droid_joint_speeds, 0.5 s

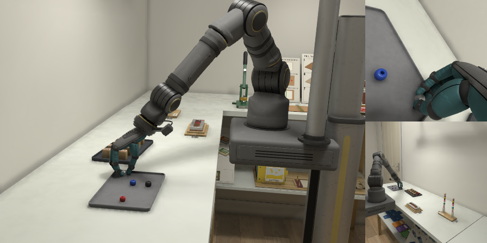R joints -66 41 -25 103 -16 7 47, 440 346 816, 0 0 -100, 93 36 0, 4, tips 13 31 104, 20 49 105, 5 47 105. Torso joints 517. Base. Camera 182 1262 1174, 12 -97 -23, -99 -13 3

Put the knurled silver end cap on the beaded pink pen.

[0.01, -0.06, 0.01, 0.01, -0.01, 0.05, -0.02, 1.00, 0.000, 0.000, 0.000, 0.000, 0.000, 0.000, 0.000, 0.000, 0.000, 0.000, 0.000, 0.000, 0.000]
